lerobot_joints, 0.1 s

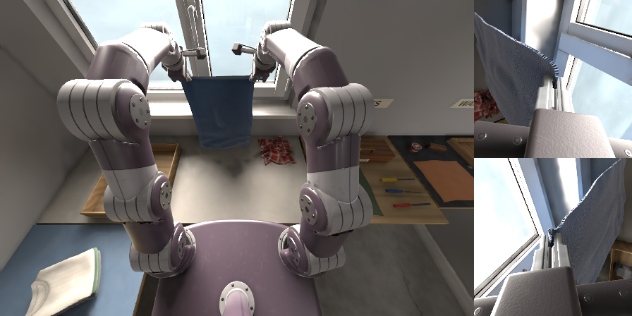R joints -12 20 11 62 2 48 101, 627 -64 1317, 62 15 -77, -78 5 -62, 5. L joints 1 27 -11 80 1 44 88, 628 195 1317, 65 0 -76, 76 -1 65, 4. Torso joints 776. Base. Head 0 55. Camera 16 0 1641, 57 0 -82, 0 -100 0
{"right_j1.pos": -12.0, "right_j2.pos": 19.6, "right_j3.pos": 10.7, "right_j4.pos": 62.3, "right_j5.pos": 1.5, "right_j6.pos": 47.6, "right_j7.pos": 101.2, "right_grip.pos": 5, "left_j1.pos": 0.9, "left_j2.pos": 26.7, "left_j3.pos": -10.9, "left_j4.pos": 80.3, "left_j5.pos": 1.2, "left_j6.pos": 43.6, "left_j7.pos": 87.8, "left_grip.pos": 4, "t1.pos": 775.5, "forward.pos": 0.0, "left.pos": 0.0, "turn_left.pos": 0.0, "pan.pos": 0.0, "tilt.pos": 54.9}

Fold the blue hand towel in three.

{"right_j1.pos": -11.9, "right_j2.pos": 19.6, "right_j3.pos": 10.8, "right_j4.pos": 62.4, "right_j5.pos": 0.5, "right_j6.pos": 47.6, "right_j7.pos": 101.7, "right_grip.pos": 7, "left_j1.pos": 1.1, "left_j2.pos": 26.7, "left_j3.pos": -10.7, "left_j4.pos": 80.5, "left_j5.pos": -0.1, "left_j6.pos": 43.2, "left_j7.pos": 88.5, "left_grip.pos": 0, "t1.pos": 775.6, "forward.pos": 0.1, "left.pos": 0.0, "turn_left.pos": 0.0, "pan.pos": 0.0, "tilt.pos": 54.9}
